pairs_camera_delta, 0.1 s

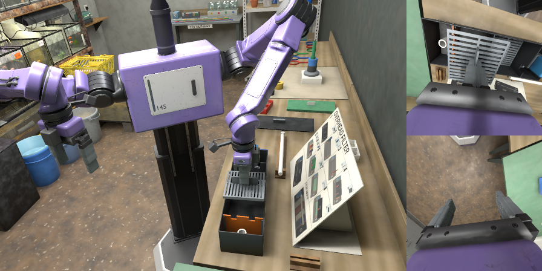R -313 66 731, 10 84 53, 91 14 -40, 94. L 129 137 920, 10 84 53, 20 -54 82, 3. Base. Camera 791, -10 -84 -53

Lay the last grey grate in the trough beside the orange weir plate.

R: position x=+0 y=+0 z=+0 | L: position x=+4 y=+23 z=+16 rotation rx=-0.7 ry=+1.9 rz=-2.9 grip=-3 | base forward=+0 left=+0 turn_left=+0.0
